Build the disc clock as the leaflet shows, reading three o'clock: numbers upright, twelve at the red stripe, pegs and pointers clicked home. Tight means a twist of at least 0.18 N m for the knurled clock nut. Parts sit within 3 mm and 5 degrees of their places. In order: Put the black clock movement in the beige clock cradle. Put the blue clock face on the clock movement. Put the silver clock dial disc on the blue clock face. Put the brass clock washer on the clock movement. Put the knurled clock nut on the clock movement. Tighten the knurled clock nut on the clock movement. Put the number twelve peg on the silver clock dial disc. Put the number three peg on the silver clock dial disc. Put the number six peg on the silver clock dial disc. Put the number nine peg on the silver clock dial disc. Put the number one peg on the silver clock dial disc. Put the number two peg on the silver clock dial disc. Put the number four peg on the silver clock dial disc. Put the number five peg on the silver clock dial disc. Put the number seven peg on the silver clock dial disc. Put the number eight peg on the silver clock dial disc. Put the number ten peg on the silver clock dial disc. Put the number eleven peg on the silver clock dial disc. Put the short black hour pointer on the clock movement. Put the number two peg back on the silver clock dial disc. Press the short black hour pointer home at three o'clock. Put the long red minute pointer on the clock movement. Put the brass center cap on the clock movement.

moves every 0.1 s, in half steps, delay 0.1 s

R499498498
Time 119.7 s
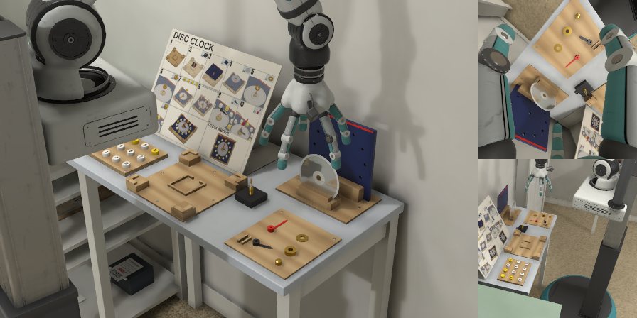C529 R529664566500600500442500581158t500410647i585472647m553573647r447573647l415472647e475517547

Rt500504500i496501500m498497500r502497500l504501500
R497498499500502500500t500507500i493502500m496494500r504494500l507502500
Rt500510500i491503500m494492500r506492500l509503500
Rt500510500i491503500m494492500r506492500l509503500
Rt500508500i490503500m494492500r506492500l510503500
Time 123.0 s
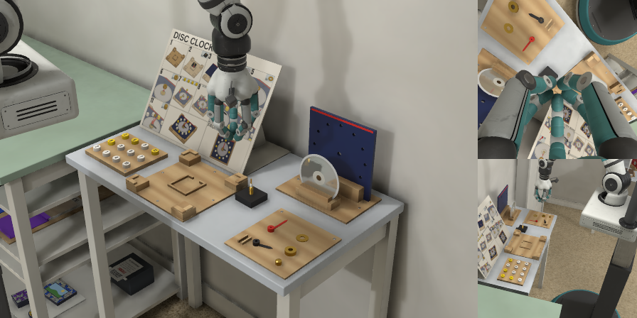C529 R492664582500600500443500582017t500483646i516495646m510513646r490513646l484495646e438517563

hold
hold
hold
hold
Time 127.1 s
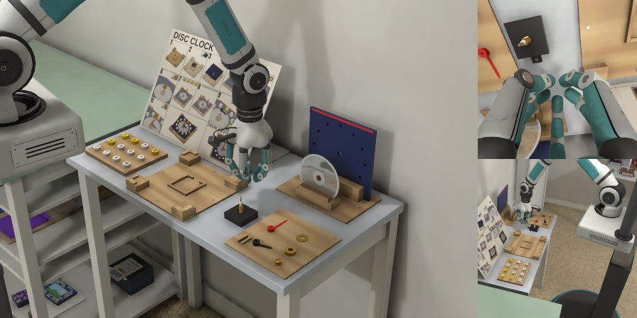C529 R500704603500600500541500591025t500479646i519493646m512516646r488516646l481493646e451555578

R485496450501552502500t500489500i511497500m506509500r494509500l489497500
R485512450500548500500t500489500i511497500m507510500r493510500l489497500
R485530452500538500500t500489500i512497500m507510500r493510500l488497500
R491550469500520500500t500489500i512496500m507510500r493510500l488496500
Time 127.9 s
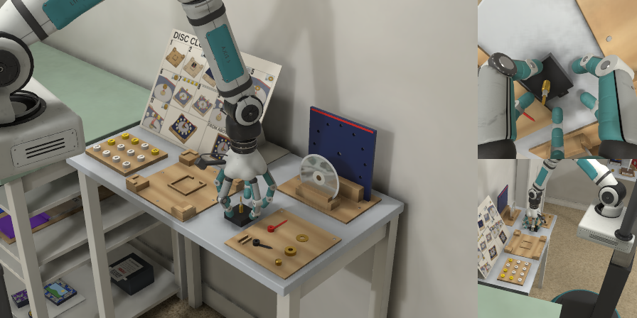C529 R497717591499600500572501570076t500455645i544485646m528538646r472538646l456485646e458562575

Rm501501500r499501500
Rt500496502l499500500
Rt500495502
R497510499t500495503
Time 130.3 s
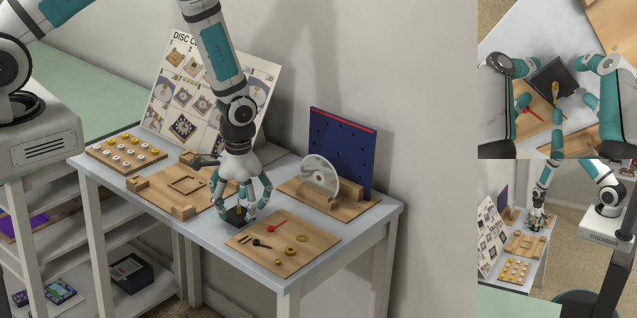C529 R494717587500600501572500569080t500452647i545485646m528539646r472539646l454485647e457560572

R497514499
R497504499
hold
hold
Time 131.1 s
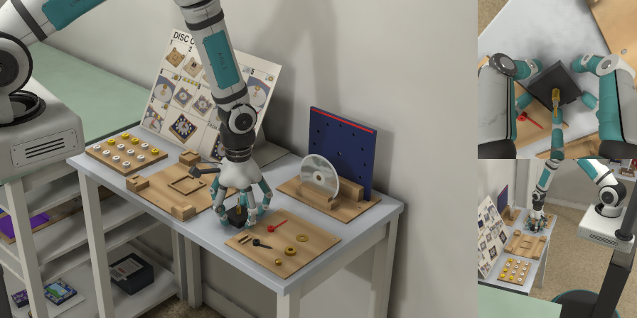C529 R494719586500600500572500569072t500457647i542486646m526536646r474536646l456486647e458562572

Rt500505500i496501500m497496500r503496500l505502500
Rt500505500i496501500l505502500
Rt500505500i496501500m497496500r503496500l505502500
Rt500505500i496501500m497496500r503496500l505501500
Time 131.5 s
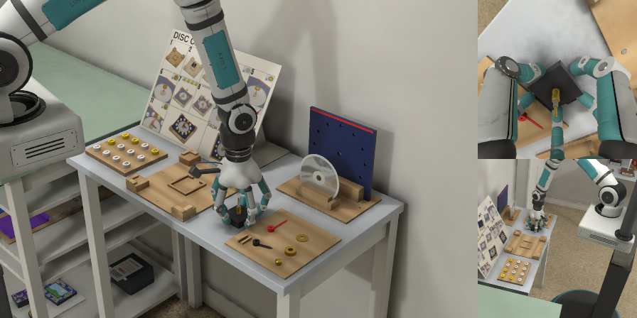C529 R494719587500600500572500569062t500462647i538488646m523532646r477532646l460487647e458562572

Rt500500499i496501500m501500500r499500500l505501500
Rt500500499i496501500m501501500r499501500l505501500
Ri496501501l505502500
Ri501500500m500499500r500499500l501500500
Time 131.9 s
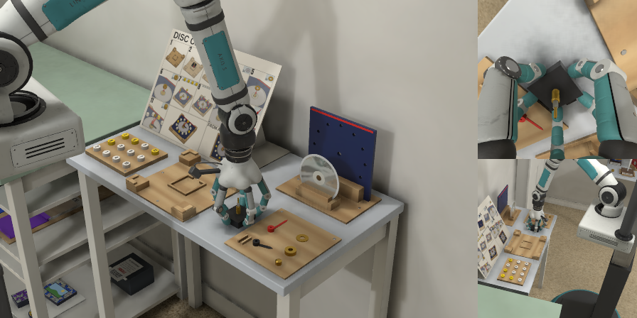C529 R494719587500600501572499569063t500462646i535489647m523532647r477533647l465489647e458562572

Rt500506498i493502497m495492497r505492497l508503497
Rt500512496i484505493m490486494r510485494l516505493
Rt500515495i479507491m487482492r513482492l521507491
Rt500515495
Ri480506492m489484493r511484493l520506492
hold
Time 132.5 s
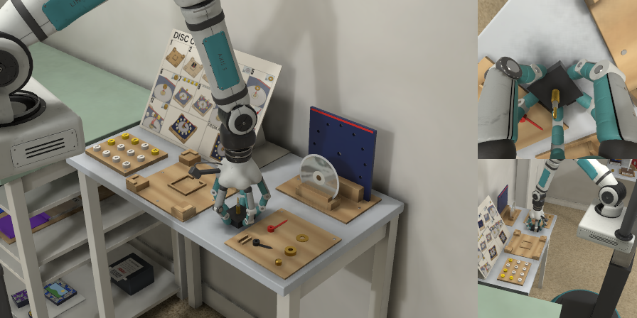C529 R494719587500600501572499569057t500464646i533490646m521530646r479530646l466489646e458562572

Rm491484494
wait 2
R499482498i480505491r509484493l520505491
R496462501
R487442511
R475436524500498500500
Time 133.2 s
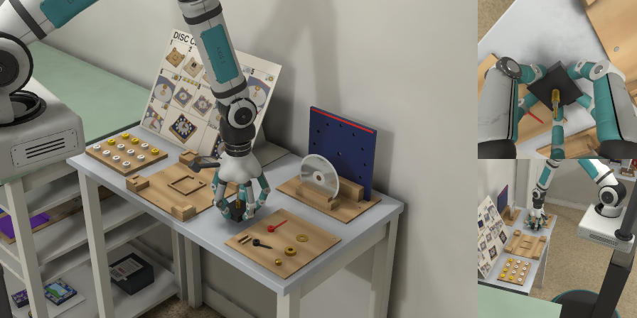C529 R493712588500600501572499569057t500464646i533489646m521530646r479530646l466489646e455556572

R457454545
R439482566m491483493r508483493
R431498575
R431500575i480504491m492483493l520504491
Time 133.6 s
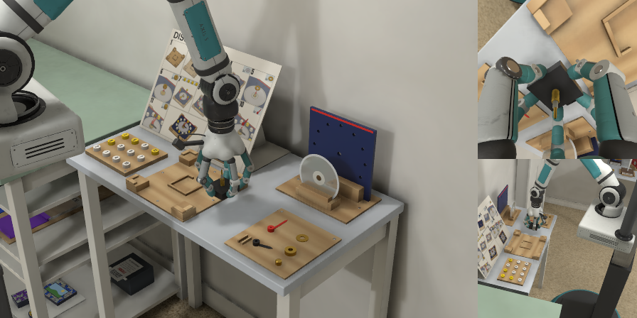C529 R481706601500600500572500570057t500463646i533489646m521530646r479530646l466489646e446550580

R431498575
R430498573503500501500
R435508569
R444522562
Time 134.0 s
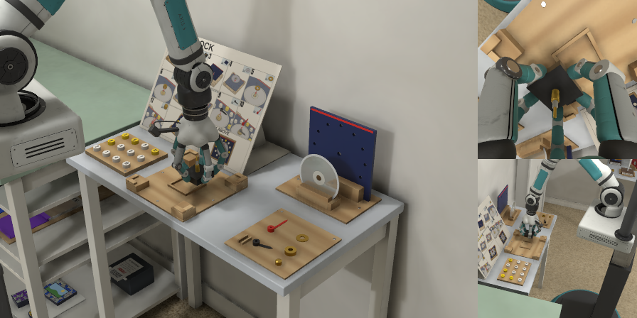C529 R466707617500600501572499570057t500463646i533489646m521529646r479530645l466489646e438550591

R465536538r507484494l521504492
R486538514
R497524499
hold
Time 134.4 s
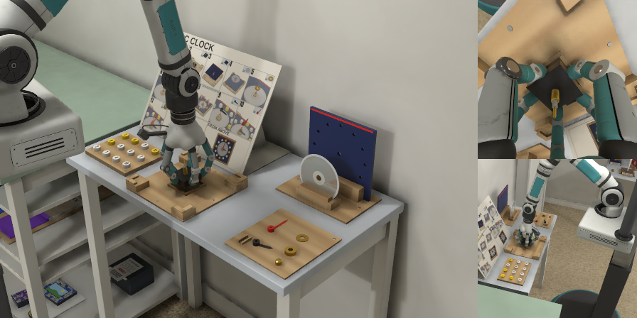C529 R462714623500600501572499570057t500463646i533489646m521529645r479529645l466488646e438556597

R499498498
R499498498t500515494i479504491m493484494r507484494
hold
R501504497498500501500
R504508499497498503500
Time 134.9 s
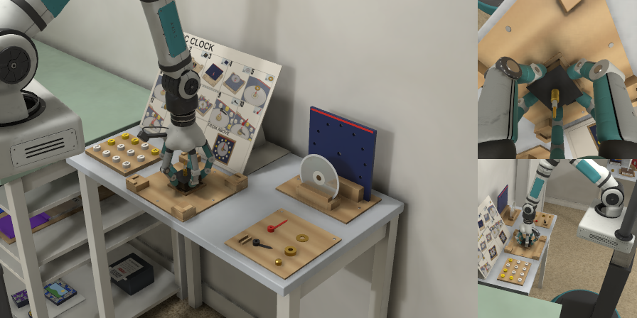C529 R461715623500600501572499570057t500463646i533489646m521529645r479529645l466488646e438556597

R502508499
R499508498
R499508498
R499508498m494484494r506485495
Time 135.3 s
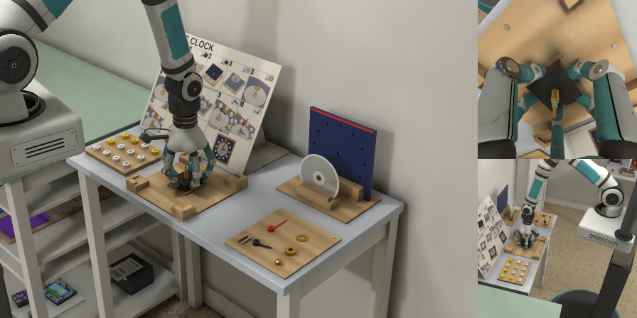C529 R462717623498600500571501570057t500463646i533489646m521529645r479529645l466488646e439558598

R499508498
hold
hold
R499492496
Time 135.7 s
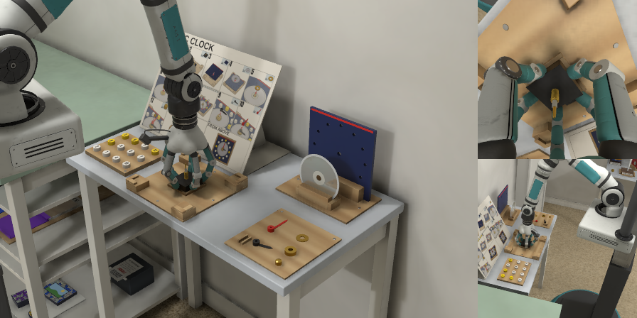C529 R462717623499600499571501570056t500463646i533488646m521529645r479529645l467488646e439558598

R499480496
R499482498t500516494m495484495r505485495l521505491
hold
R499496498
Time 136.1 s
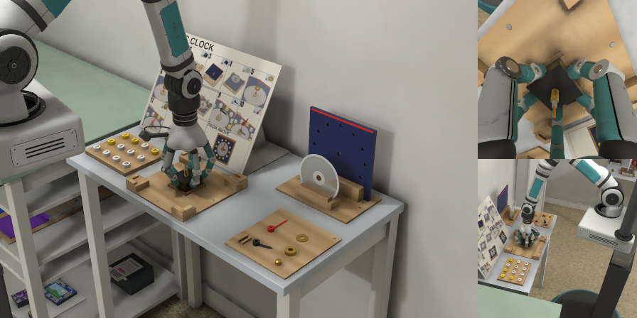C529 R462715623499600500571501570057t500463646i533488646m521529646r479529646l466488646e438556597

hold
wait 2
R499502498
R499506498
R501510497i478504490m496484494l522504491
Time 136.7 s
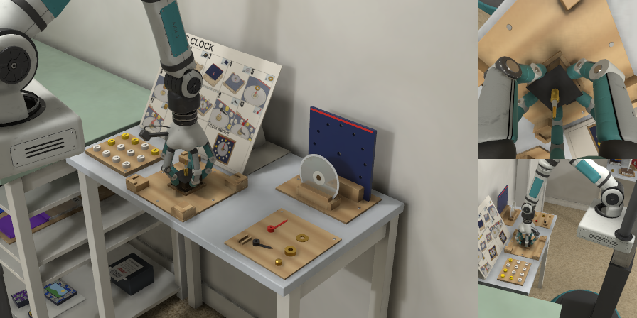C529 R462715623498600500571501570057t500463646i533488646m521529646r479529646l466488646e438557598

R501510497
R499508498
R499508498
hold
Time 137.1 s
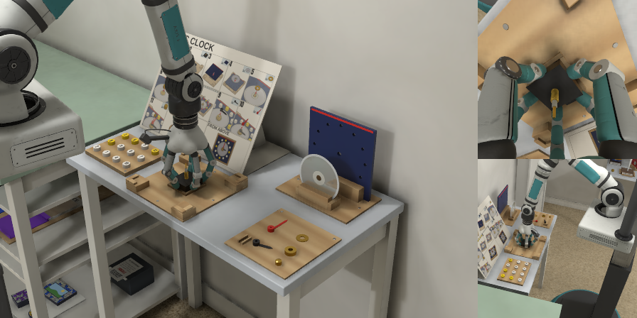C529 R462717623499600500571501570057t500462646i533488646m521529646r479529646l466488646e439558598

Ri479504491m496485495r504486496l521504492
hold
hold
R499492496
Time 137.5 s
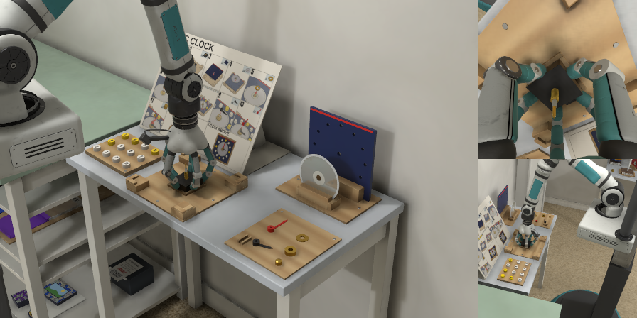C529 R462717623499600499571501570056t500462646i533488646m522528646r479529646l467487646e439558598

R499480496
R499480496i478504490l522504491
hold
R499496498
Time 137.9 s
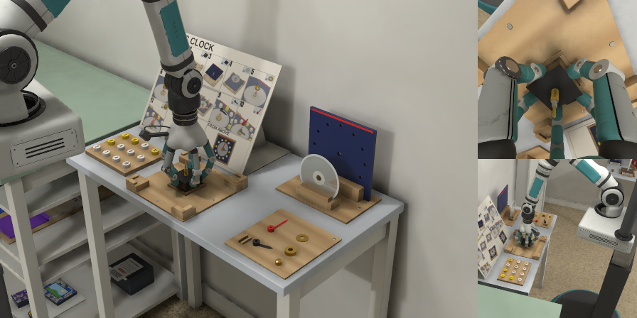C529 R462714623499600500571501570057t500462646i533488646m522528646r479529646l466488646e438556597

hold
hold
R499504498
R499508498
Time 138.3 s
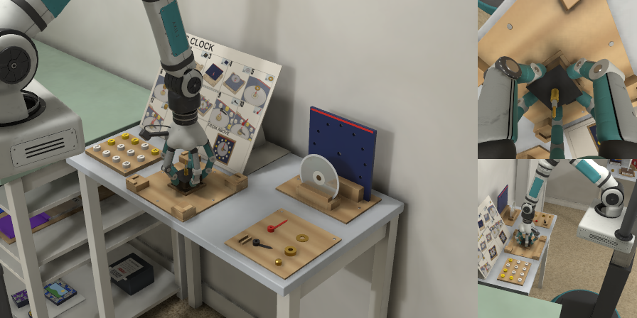C529 R462715623498600500571501570057t500462646i533488646m522528646r479529646l466488646e438556597

R499510498
R499508498
R499508498i478503490m497486495r503486495
R499508498499500498500
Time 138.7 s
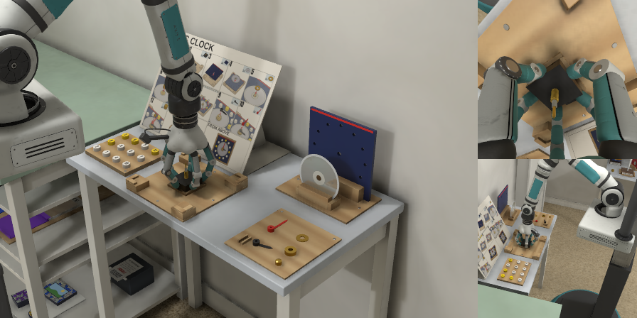C529 R462717623498600500571501570057t500462646i533488646m522528646r479529646l466487646e439558598

R499506498
hold
hold
R499492496
R499480496
